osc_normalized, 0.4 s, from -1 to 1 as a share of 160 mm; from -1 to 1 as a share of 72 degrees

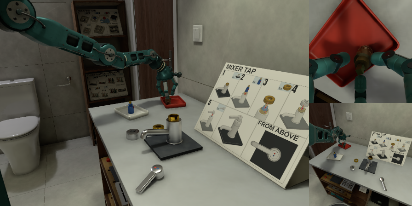R 753 2 881, 17 0 -98, -93 34 -16, 35, tips 0 -26 152, 22 13 152, -23 13 152. Camera -126 -830 1229, 65 70 -31, 72 -69 -4

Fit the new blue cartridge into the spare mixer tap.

[-0.002, -0.004, 0.243, 0.000, 0.000, 0.000, 0.52, 0.000, 0.000, 0.000, 0.000, 0.000, 0.000, 0.000, 0.000, 0.000]
